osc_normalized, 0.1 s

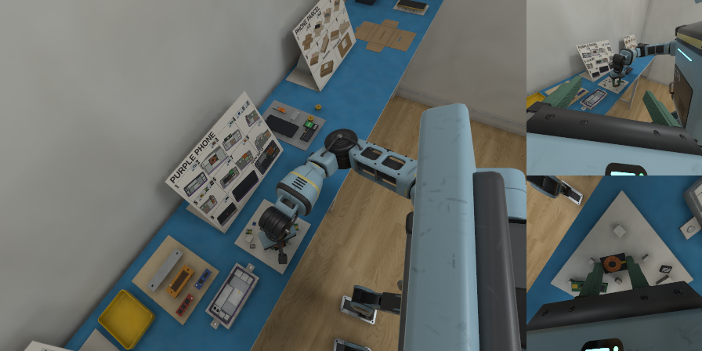R 447 -142 858, 0 0 -100, 74 67 0, 41. L 341 329 1188, 29 -94 -16, -95 -26 -15, 110. Base. Camera 337 77 1760, 24 -44 -87, -95 -31 -10

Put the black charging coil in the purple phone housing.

[0.000, 0.000, 0.014, 0.000, 0.000, 0.000, 0.28, 0.000, 0.000, 0.000, 0.000, 0.000, 0.000, -1.00, 0.000, 0.000, 0.000]
